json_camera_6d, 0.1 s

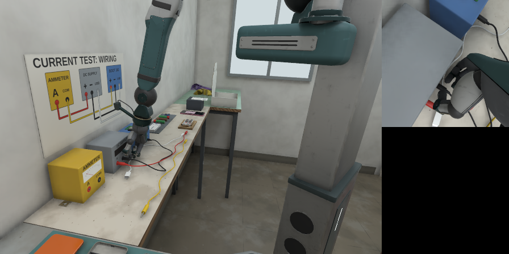R -226 113 805, -37 89 -27, 14 34 93, 10, tips 18 29 106, 17 65 108, 7 44 74. Base. Camera 412, 4 -94 -33
{"arm": {"position": [-0.226, 0.113, 0.805], "rotation": [-0.920, -0.304, 0.246, 0.135, 0.343, 0.930], "gripper": 0.010, "thumb": [0.018, 0.029, 0.106], "index": [0.017, 0.065, 0.108], "middle": [0.007, 0.044, 0.074]}, "base": [0.000, 0.000, 0.000]}

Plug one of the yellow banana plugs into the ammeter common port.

{"arm": {"position": [-0.205, 0.085, 0.795], "rotation": [-0.924, -0.310, 0.226, 0.114, 0.340, 0.933], "gripper": 0.011, "thumb": [0.018, 0.028, 0.107], "index": [0.017, 0.066, 0.108], "middle": [0.007, 0.044, 0.074]}, "base": [0.000, 0.000, 0.000]}
